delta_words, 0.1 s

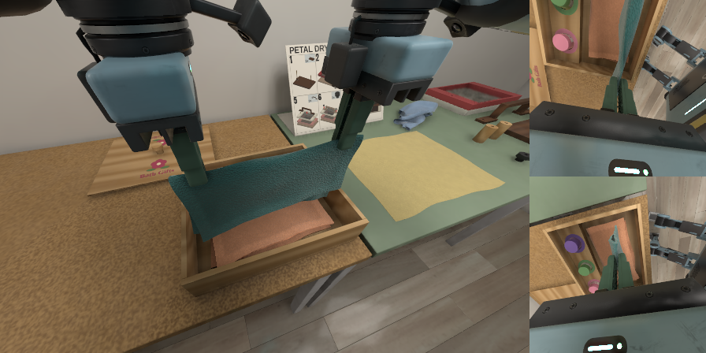R 115 144 222, 0 100 0, 31 0 -95, 5. L -82 145 153, 1 100 0, 31 -1 -95, 4. Base. Head 0 45. Camera 374, 0 71 71, 100 0 0

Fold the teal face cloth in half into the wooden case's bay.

R right 0 tipaway 0 close 5 L right 0 tipaway 0 close 4 B500500500
